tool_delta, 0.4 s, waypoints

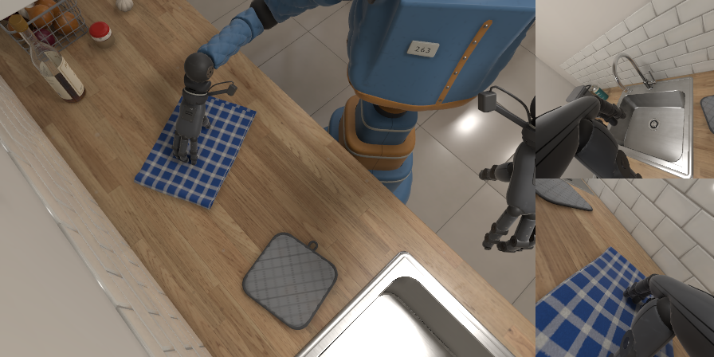R -195 974 511, -1 100 -2, -37 -2 -93, 96, tips 16 -13 122, 29 106 123, 6 108 124, -18 107 121. L 365 604 196, 0 100 0, 6 0 100, 96, tips 17 13 122, 29 -106 123, 6 -107 125, -18 -107 121. Camera 990, 0 92 38, 100 0 0

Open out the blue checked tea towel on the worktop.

R474410502501501450500t501499499i500500500m500496501r500500500 L500500500
